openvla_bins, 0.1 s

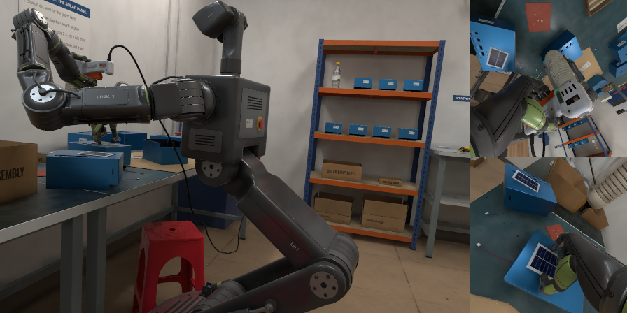R -480 -48 1312, -2 99 15, -42 13 -90, 35, tips 15 12 112, 16 80 110, 6 45 64, -10 43 56, -22 41 52. L -476 -273 1135, 44 -10 89, 1 -99 -12, 51, tips 15 -14 124, 21 -80 125, 4 -79 125, -13 -79 122, -27 -87 110. Base. Camera 965, 7 -99 -12

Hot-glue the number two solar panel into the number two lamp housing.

128 128 128 128 128 128 54 128 128 128 128 128 128 128 128 128 128 128 128 128 128 128 128 128 128 128 128 128 94 128 128 128 128 128 128 128 128 128 128 128 128 128 128 128 128 128 128
